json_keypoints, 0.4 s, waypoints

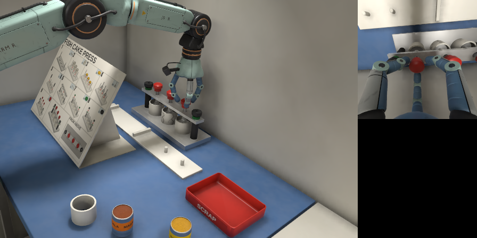R 672 -72 136, -1 0 -100, 56 83 0, 39, tips 0 -27 147, 24 14 147, -25 14 147. Base. Camera -19 -799 595, 60 65 -47, 76 -64 9
{"arm": {"points": [673.2, -72.7, 256.5, 655.2, -96.5, 136.5, 688.7, -47.6, 136.4], "thumb": [0.0, -26.6, 146.6], "index": [24.0, 14.0, 146.8], "middle": [-24.6, 14.4, 146.8]}, "base": [0.0, 0.0, 0.000]}

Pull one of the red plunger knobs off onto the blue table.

{"arm": {"points": [673.5, -73.0, 255.1, 663.1, -86.1, 135.1, 681.9, -58.7, 135.1], "thumb": [0.0, -2.6, 136.2], "index": [-4.9, -2.4, 131.3], "middle": [4.3, -2.6, 131.4]}, "base": [-0.1, -0.1, 0.000]}
